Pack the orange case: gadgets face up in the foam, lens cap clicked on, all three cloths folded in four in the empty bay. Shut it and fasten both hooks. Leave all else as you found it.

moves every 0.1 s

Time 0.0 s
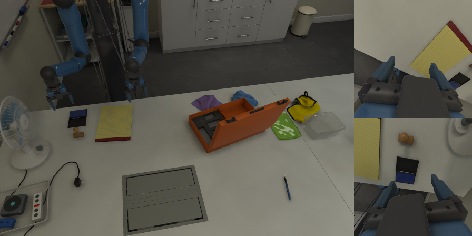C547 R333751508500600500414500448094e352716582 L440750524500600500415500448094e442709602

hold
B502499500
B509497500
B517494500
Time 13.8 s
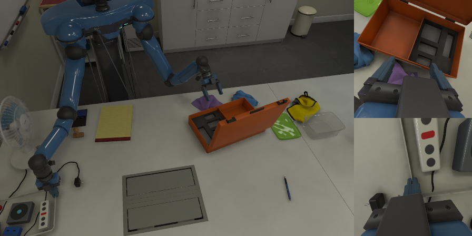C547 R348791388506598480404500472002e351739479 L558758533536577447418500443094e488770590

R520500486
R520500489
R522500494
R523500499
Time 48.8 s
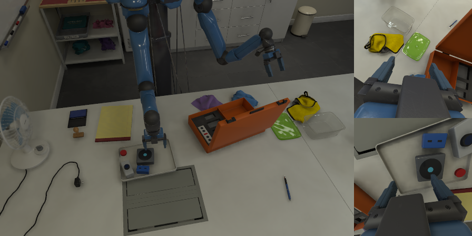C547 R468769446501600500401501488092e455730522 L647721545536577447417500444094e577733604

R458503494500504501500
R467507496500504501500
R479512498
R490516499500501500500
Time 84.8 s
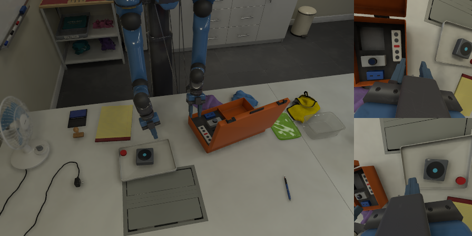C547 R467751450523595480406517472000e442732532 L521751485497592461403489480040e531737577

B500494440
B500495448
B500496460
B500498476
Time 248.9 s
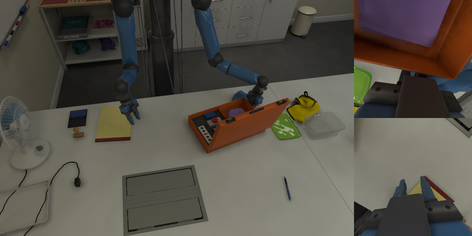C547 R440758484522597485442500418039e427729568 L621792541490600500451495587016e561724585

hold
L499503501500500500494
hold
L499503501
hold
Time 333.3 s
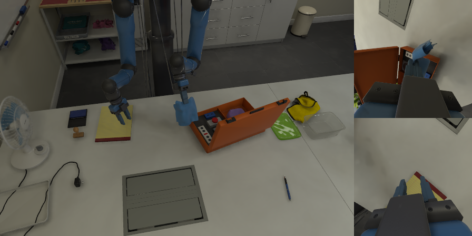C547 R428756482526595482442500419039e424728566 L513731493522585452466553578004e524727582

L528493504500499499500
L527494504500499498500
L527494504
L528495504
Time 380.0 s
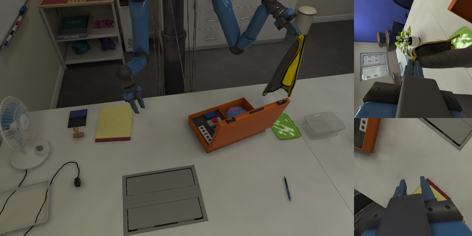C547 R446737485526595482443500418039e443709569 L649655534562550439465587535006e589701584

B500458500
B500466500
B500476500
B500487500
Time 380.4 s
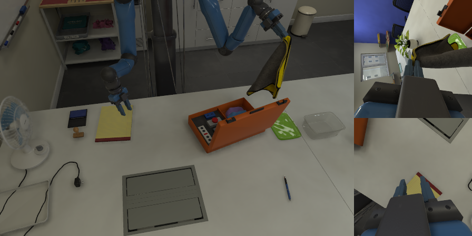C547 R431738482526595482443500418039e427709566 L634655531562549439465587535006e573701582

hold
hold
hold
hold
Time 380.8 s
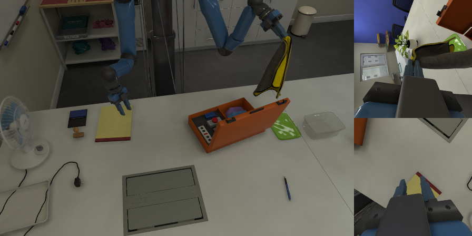C547 R431737482525595482443500418039e427709566 L634656531562550439464587535006e573701582

hold
hold
hold
L501500501
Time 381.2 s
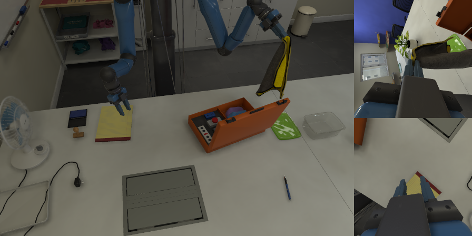C547 R430737482525595482443500418039e427709566 L633655531562550439465587535006e572701582

hold
hold
hold
hold
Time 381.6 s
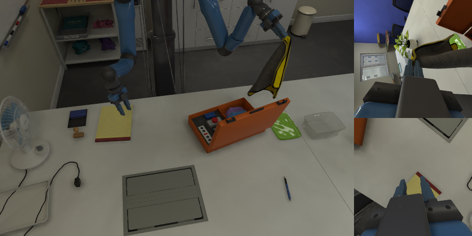C547 R431737482525595482443500418039e427709566 L634656531562550439465587535006e573701582

hold
hold
hold
hold
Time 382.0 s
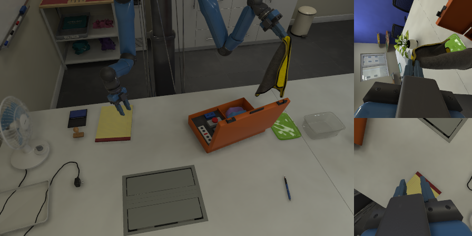C547 R430737482525595482443500418039e427709566 L633655531562550439465587535006e572701582

hold
hold
hold
hold
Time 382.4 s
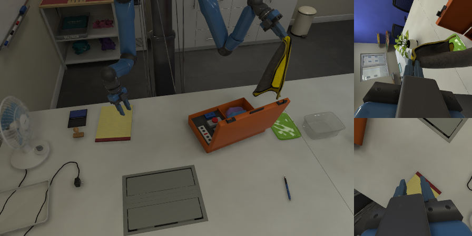C547 R430737482525595482443500418039e427709566 L633655531562550439465587535006e572701582

hold
hold
hold
hold
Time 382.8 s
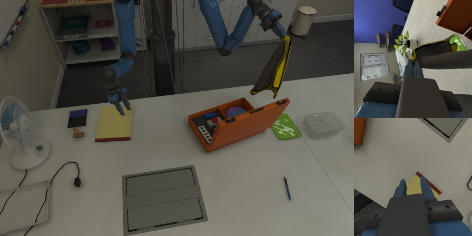C547 R430737482525595482443500418039e427709566 L633655531562550439465587535006e572701582

hold
hold
hold
hold
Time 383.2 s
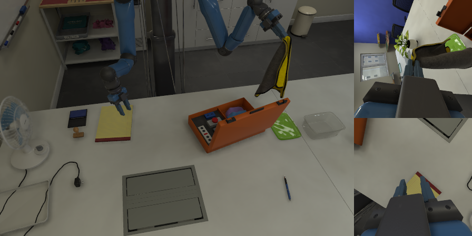C547 R430737482525595482443500418039e427709566 L633655531562550439465587535006e572701582

hold
hold
hold
hold
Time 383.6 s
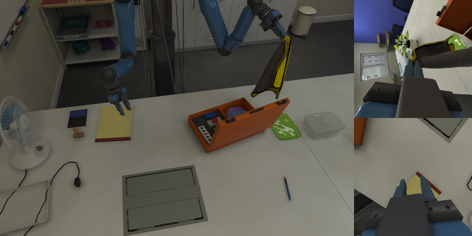C547 R430737482525595482443500418039e427709566 L633655531562550439465587535006e572701582

hold
hold
hold
hold
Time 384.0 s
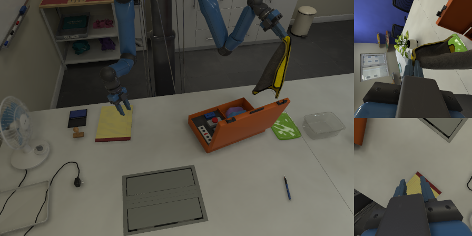C547 R430737482525595482443500418039e427709566 L633655531562550439465587535006e572701582

hold
hold
hold
hold
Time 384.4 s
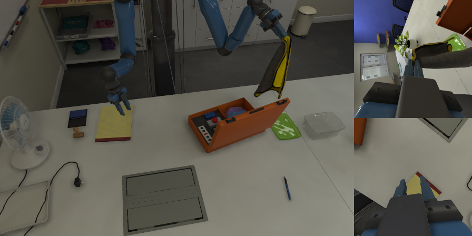C547 R430737482525595482443500418039e427709566 L633655531562550439465587535006e572701582

hold
hold
hold
hold
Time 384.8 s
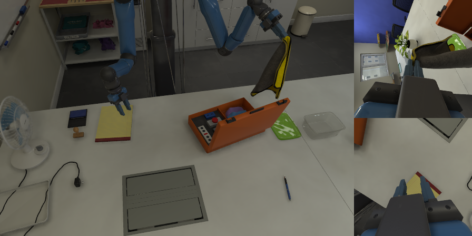C547 R430737482525595482443500418039e427709566 L633655531562550439465587535006e572701582

hold
hold
hold
hold
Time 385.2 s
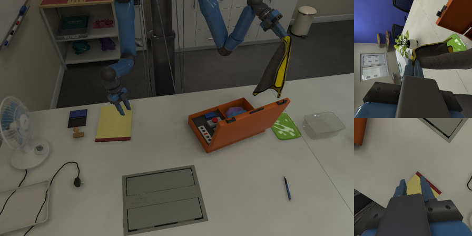C547 R430737482525595482443500418039e427709566 L633655531562550439465587535006e572701582

hold
hold
hold
hold
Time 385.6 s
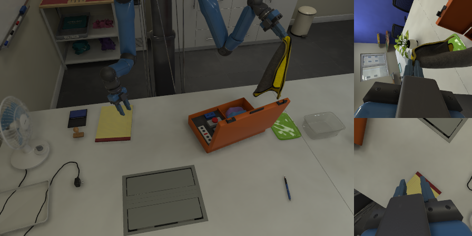C547 R430737482525595482443500418039e427709566 L633655531562550439465587535006e572701582

hold
hold
hold
R500499500 L496499496500501500500
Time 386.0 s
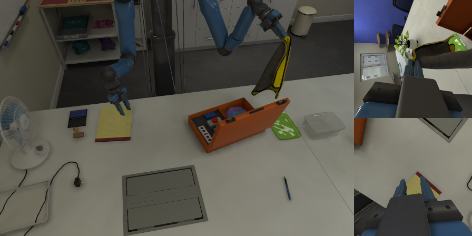C547 R430737482525595482443500418039e427709566 L633655531562550439465587535006e572701582

R501498499499499499500 L491499491500502500500
R501498499499499498500 L486500486500503500500
R501498499498499497500 L482500483500503500500
R502497498498499497500 L480499482500503500500
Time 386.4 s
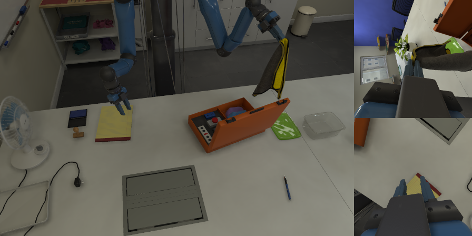C547 R431736481528594481444500417039e426710566 L628656525559550437466587536006e570701579

R501497498499499498500 L480499482500504500500
R501497499498499498500 L481500481500504500500
R502497499498499497500 L481500481500504500500
R502497499499499497500 L481500481500504500500
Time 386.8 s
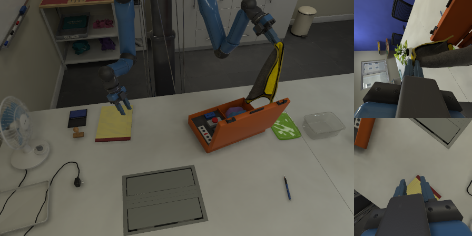C547 R432735481531593479445500416039e426710566 L620655518556550434468587538006e566701575

R502497498498498497500 L481500482500504500500
R502497498498498497500 L480500482500504500500
R502497498498498497500 L480499483499504500500
R502496498497498496500 L479499484499505500500
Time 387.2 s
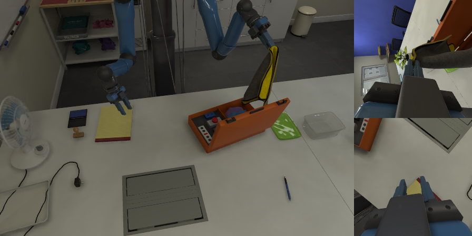C547 R433734479537590478448500415039e426709566 L610656509551550430470587540006e562701571

R503496497497497494500 L478499485500505500500
R503496497497496494500 L477499486500504500500
R503496497497496495500 L477499486499504499500
R502496497497497495500 L478500485499505499500
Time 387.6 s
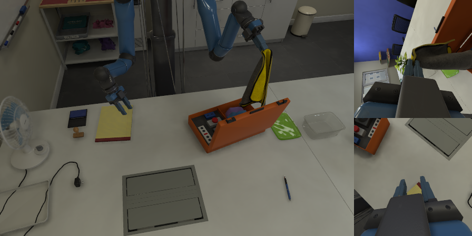C547 R434732478545586476452500412039e425709566 L600655502547549427473587541006e558701568

R503496497497497494500 L478500485499505500500
R503496497497497494500 L478499486500505500500
R503496497497496494500 L477499487500505500500
R503496497497496494500 L476500488499505500500
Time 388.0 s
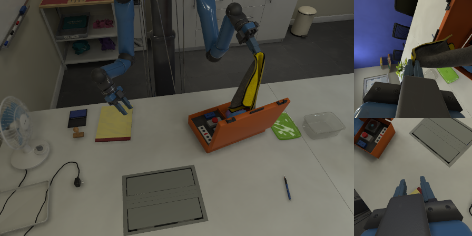C547 R435731477554580474457500410039e424709565 L590655495541549423477587543006e554701566

R503495497497497494500 L475500489499505500500
R503495497497497494500 L475499490499505499500
R503495497498497494500 L474499491499505499500
R504495497498497495500 L474499492500504500500
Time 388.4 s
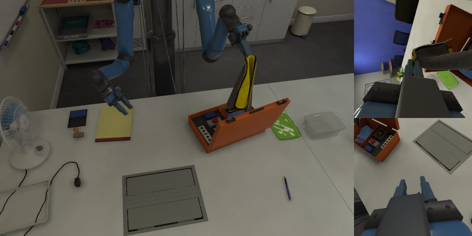C547 R437729475563574474461501408039e423709563 L579656491536548420480588543006e549702565

R504495497498496495500 L475499491500504500500
R504495497498496494500 L475499491500505500500
R503495497498497494500 L474500491499505500500
R503495497498497494500 L474499491499505500500
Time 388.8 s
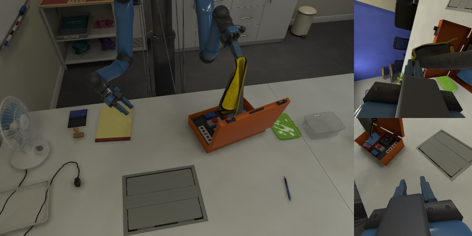C547 R439726474570567476467501406039e422708561 L568655487531547417483588544006e544702564

R503495498498497494500 L475499492500505500500
R503495498498496494500 L475500492500505500500
R503495497498496494500 L474500493499505500500
R504495496498497495500 L474500495499504500500
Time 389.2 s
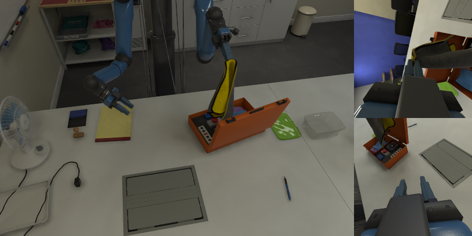C547 R440724472577560478472501404039e420707559 L556655483525547415487588545006e539702563

R505495497498497495500 L474500497500504500500
R505496497498497494500 L473500499500504500500
R505496497499497494500 L473500500500504500500
R505495497499497494500 L473500499500504500500
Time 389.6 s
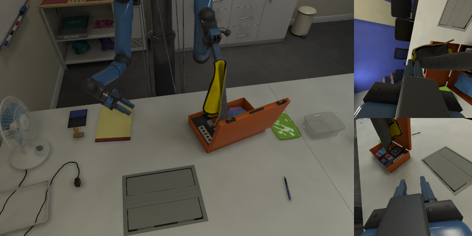C547 R442723471583552480477500403039e419706557 L544656482520547414489588546006e534702563

R504495497499497495500 L474500499500504500500
R504496497499497495500 L474500499500504500500
R505496497498496494500 L473500500500504500500
R505495497498496494500 L473500500500504500500
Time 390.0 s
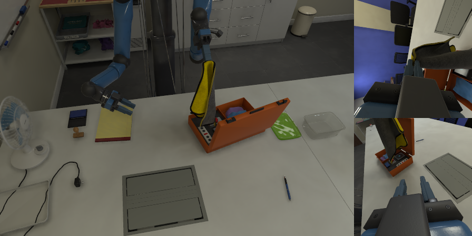C547 R444721469588544484482500402039e418705554 L532656481515547413492588546006e529702563

R505495497499497494503 L474500500500504500500
R505496497499497494500 L474500501500504500500
R506495497499496494504 L474500502500503500500
R507494496499496493500 L474501504500503500500
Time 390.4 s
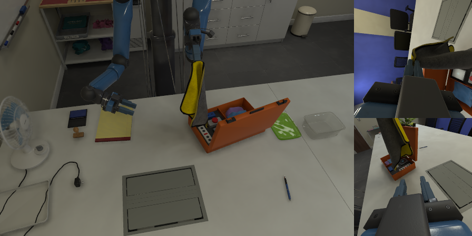C547 R447719468593536488488500401039e418704550 L521656482510547412494588547006e524702564

R508494496499496493505 L474502506500504500500
R508494496499496493500 L474503507501504500500
R508494496500496493500 L476502507501503500500
R507495497500496494500 L480501505
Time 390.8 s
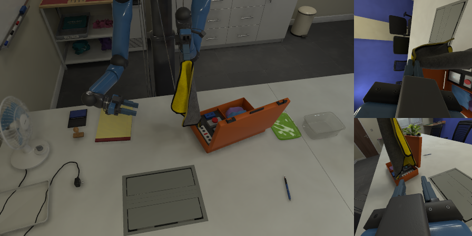C547 R450716466597525494494500400044e417702546 L509657484506548413497588548006e519702566

R505497498499497496500 L486501503500502500500
R502498500500499498500 L493501502
R500499500 L498500501
hold
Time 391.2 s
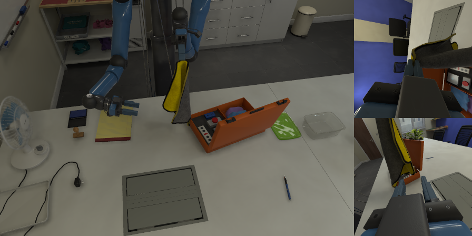C547 R451715465598521497496500400044e417701544 L505658485504548413498588548006e518702567

hold
hold
hold
hold
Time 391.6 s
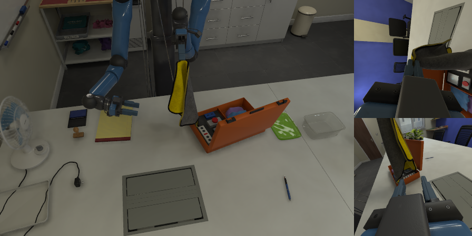C547 R451715465598521497496500400044e417701544 L505658485504548413497588548006e518702567

hold
hold
hold
hold
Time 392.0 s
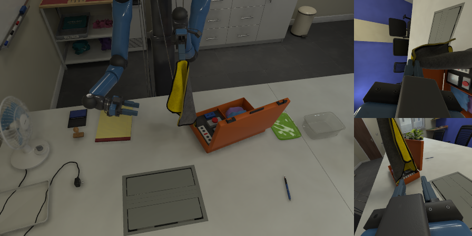C547 R451715465598521496496500400044e417701544 L505658485504548413497588548006e518702567

hold
hold
hold
hold
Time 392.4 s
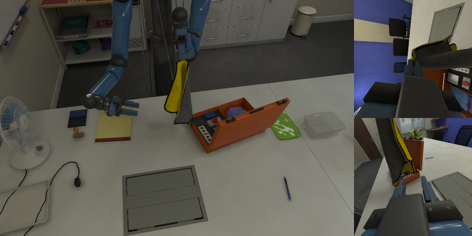C547 R451715465598521497496500400044e417701544 L505658485504548413497588548006e518702567

hold
hold
hold
hold
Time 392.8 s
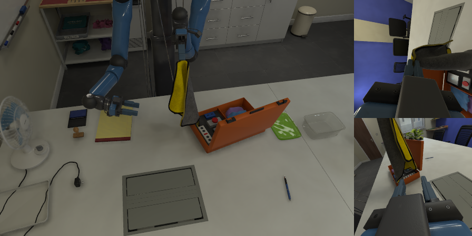C547 R451715465598521496496500400044e417701544 L505658485504548413497588548006e518702567

hold
hold
hold
hold
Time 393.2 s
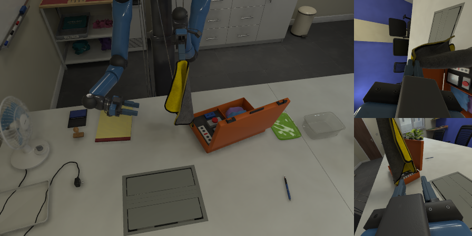C547 R451715465598521496496500400044e417701544 L505658485504548413497588548006e518702567

hold
hold
hold
hold
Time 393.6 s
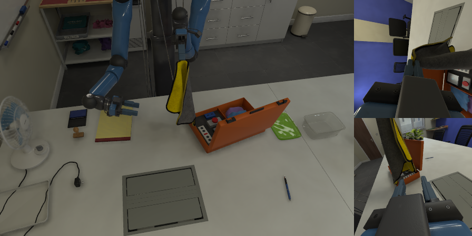C547 R451715465598521496496500400044e417701544 L505658485504548413497588548006e518702567

hold
hold
hold
hold
